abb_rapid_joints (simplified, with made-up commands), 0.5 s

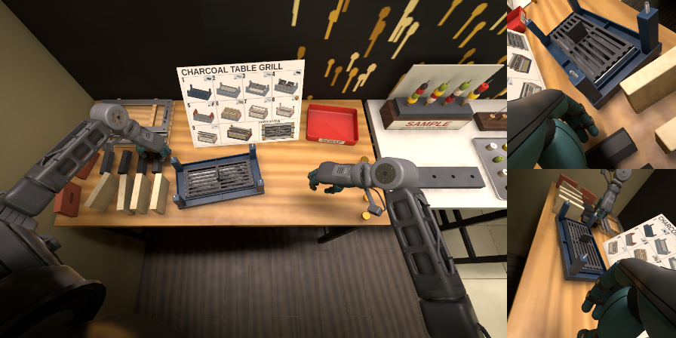R joints 47 20 -57 79 79 -72 -59, 515 3 163, 2 2 -100, -17 99 1, 20, tips 15 29 124, 24 65 125, 6 64 125, -10 40 66. L joints -26 47 22 92 69 -75 -70, 312 556 65, -19 25 -95, -58 76 31, 45, tips 15 -17 124, 24 -77 125, 6 -77 125, -10 -40 66. Torso joints 724. Base. Head 35 66. Camera 208 34 824, 33 23 -91, 58 -81 0
T_ROB_R: MoveAbsJ [46.6,19.9,-57.1,78.8,78.6,-71.7,-58.7], v10, fine, tool0;
T_ROB_R: g_MoveTo 20.2;
T_ROB_R: Set_thumb [15.4,29.1,124.2];
T_ROB_R: Set_index [24.1,64.7,125.5];
T_ROB_R: Set_middle [6.2,64.1,125.1];
T_ROB_R: Set_ring [-9.9,40.4,65.9];
T_ROB_L: MoveAbsJ [-26.1,46.6,22.1,92.1,69.0,-75.0,-69.8], v10, fine, tool0;
T_ROB_L: g_MoveTo 44.7;
T_ROB_L: Set_thumb [15.0,-16.9,124.1];
T_ROB_L: Set_index [23.9,-76.6,125.5];
T_ROB_L: Set_middle [6.1,-76.8,125.0];
T_ROB_L: Set_ring [-9.8,-40.3,65.8];
Set_torso [723.6];
Set_base [0.0,0.0,0.0];
Set_head [35.5,66.1];

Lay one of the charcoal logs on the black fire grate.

T_ROB_R: g_MoveTo 20.1;
T_ROB_R: Set_thumb [15.6,28.9,124.5];
T_ROB_R: Set_middle [5.5,64.2,125.0];
T_ROB_R: Set_ring [-9.9,40.4,65.8];
T_ROB_L: MoveAbsJ [-22.7,44.8,17.4,86.1,67.7,-71.2,-73.2], v100, fine, tool0;
T_ROB_L: g_MoveTo 45.4;
T_ROB_L: Set_thumb [15.1,-16.4,124.3];
T_ROB_L: Set_index [23.3,-76.5,125.6];
T_ROB_L: Set_middle [6.0,-77.0,125.1];
T_ROB_L: Set_ring [-9.8,-40.2,66.4];
Set_base [0.0,-0.1,0.0];
